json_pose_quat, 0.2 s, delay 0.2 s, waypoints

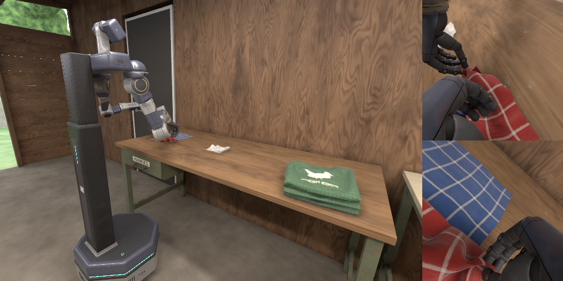R 499 5 858, 0 0 -100, 100 7 0, 1, tips 15 41 122, 21 56 125, 5 57 124, -12 52 122, -27 55 109. L 457 194 874, 0 0 -100, 0 100 0, 52, tips 15 -14 124, 21 -80 125, 4 -81 125, -12 -81 121, -28 -83 109. Base. Camera -526 -1191 1243, 76 59 -26, 62 -78 2
{"right": {"position": [0.499, 0.005, 0.858], "rotation": [0.001, 0.680, 0.733, 0.001], "gripper": 0.001, "thumb": [0.015, 0.041, 0.122], "index": [0.021, 0.056, 0.125], "middle": [0.005, 0.057, 0.124], "ring": [-0.012, 0.052, 0.122], "little": [-0.027, 0.055, 0.109]}, "left": {"position": [0.457, 0.194, 0.874], "rotation": [0.000, -0.002, 1.000, 0.000], "gripper": 0.052, "thumb": [0.015, -0.014, 0.124], "index": [0.021, -0.080, 0.125], "middle": [0.004, -0.081, 0.125], "ring": [-0.012, -0.081, 0.121], "little": [-0.028, -0.083, 0.109]}, "base": [0.000, 0.000, 0.000]}

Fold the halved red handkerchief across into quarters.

{"right": {"position": [0.500, 0.006, 0.874], "rotation": [0.000, 0.681, 0.732, 0.003], "gripper": 0.000, "thumb": [0.016, 0.047, 0.120], "index": [0.021, 0.053, 0.124], "middle": [0.005, 0.055, 0.124], "ring": [-0.012, 0.053, 0.122]}, "left": {"position": [0.457, 0.195, 0.873], "rotation": [0.001, 0.003, 1.000, 0.000], "gripper": 0.051, "index": [0.021, -0.080, 0.126]}}
